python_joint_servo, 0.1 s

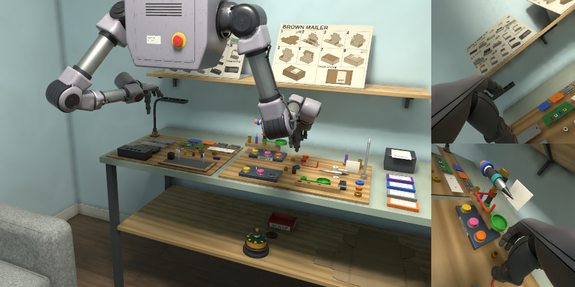R joints 2 18 96 36 -66 -29, 481 -324 871, -1 0 -100, 88 48 -1, 41, tips 15 19 124, 23 75 126, 5 75 125, -11 40 66, -27 38 59. L joints -44 21 136 -17 -27 34, 339 310 1030, 50 0 -86, -86 0 -50, 96, tips 15 12 123, 26 -105 124, 5 -106 125, -16 -106 122, -40 -102 103. Torso joints 651. Base. Camera -1104 -601 1377, 88 37 -30, 39 -92 2
right.servo_j([0.040, 0.316, 1.683, 0.626, -1.152, -0.509])
right.gripper.move(0.041)
right.move_thumb(0.015, 0.019, 0.124)
right.move_index(0.023, 0.075, 0.126)
right.move_middle(0.005, 0.075, 0.125)
right.move_ring(-0.011, 0.040, 0.066)
right.move_little(-0.027, 0.038, 0.059)
left.servo_j([-0.774, 0.358, 2.381, -0.291, -0.474, 0.592])
left.gripper.move(0.096)
left.move_thumb(0.015, 0.012, 0.123)
left.move_index(0.026, -0.105, 0.124)
left.move_middle(0.005, -0.106, 0.125)
left.move_ring(-0.016, -0.106, 0.122)
left.move_little(-0.040, -0.102, 0.103)
torso.move(0.651)
base.move(0.000, 0.000, 0.000)

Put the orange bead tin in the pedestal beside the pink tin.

right.servo_j([0.223, 0.323, 1.434, 0.712, -1.147, -0.691])
right.move_thumb(0.015, 0.018, 0.124)
left.servo_j([-0.773, 0.361, 2.381, -0.290, -0.475, 0.594])
